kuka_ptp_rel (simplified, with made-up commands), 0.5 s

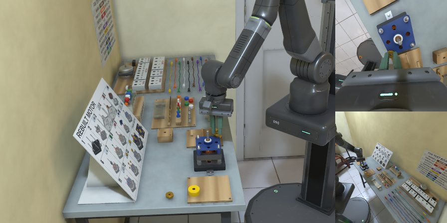R joints 9 36 101 0 43 -35, 465 -134 110, 1 0 -100, 44 -90 1, 12. Torso joints 492. Base. Camera 1355 616 826, -58 -66 -47, -71 70 -9

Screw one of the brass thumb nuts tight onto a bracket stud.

PTP_REL {A1 0.02, A2 0.85, A3 0.18, A4 0.01, A5 -0.97, A6 12.37}
